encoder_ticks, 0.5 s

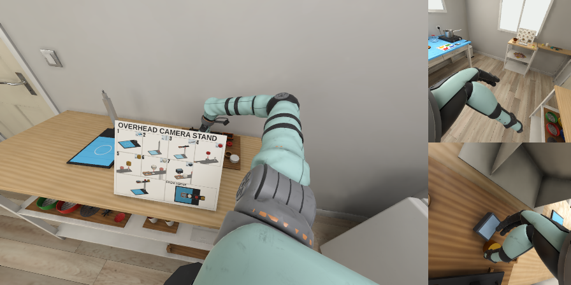R joints 19 100 -35 86 128 -62 -79, 399 -595 92, 21 -51 -83, 21 86 -47, 43, tips 13 12 105, 18 67 105, 3 67 105. L joints 25 140 6 126 -100 63 -60, 433 301 451, 64 -40 -65, -43 -89 13, 81, tips 13 10 103, 18 -89 104, 3 -89 105. Torso joints 279. Base. Head -60 37. Camera 82 -77 567, 34 -69 -64, -86 -50 8
2264,3181,1647,3024,3506,1342,1146,43,13,12,105,18,67,105,3,67,105,2336,3638,2114,3478,908,2768,1365,81,13,10,103,18,-89,104,3,-89,105,279,0,0,2048,1364,2469

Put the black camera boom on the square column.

2222,3154,1667,2925,3494,1594,1236,43,13,12,105,17,67,105,3,67,105,2336,3638,2115,3478,908,2768,1365,81,13,10,103,18,-89,104,3,-89,105,279,0,0,2048,1365,2469
